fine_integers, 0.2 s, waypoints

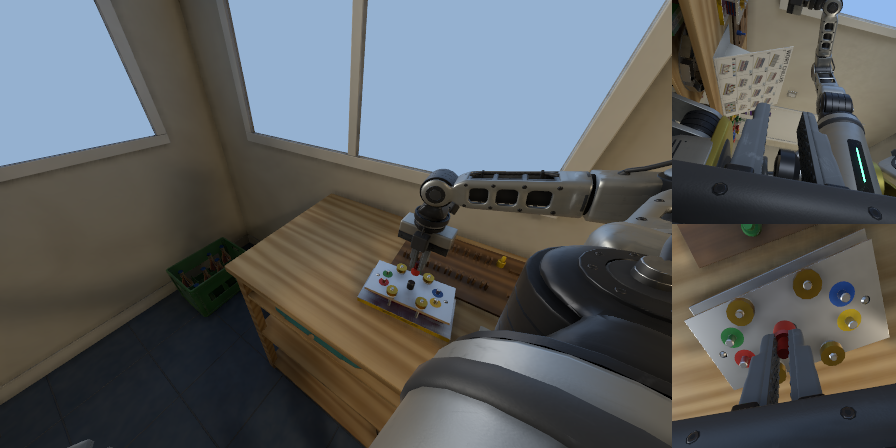R 262 -470 917, -1 -1 -100, -99 -16 1, 10. L 302 102 1001, -32 -95 0, -1 0 100, 25. Base. Camera 105 -58 1325, 60 -54 -59, -67 -75 0
26221,-47007,91694,23861,-20315,-13,989,30197,10202,100135,15543,-2580,-2464,2475,0,0,0

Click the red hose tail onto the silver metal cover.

29475,-43738,91676,24010,-20248,-76,0,30193,10177,100119,15497,-2564,-2468,2475,-12,0,3
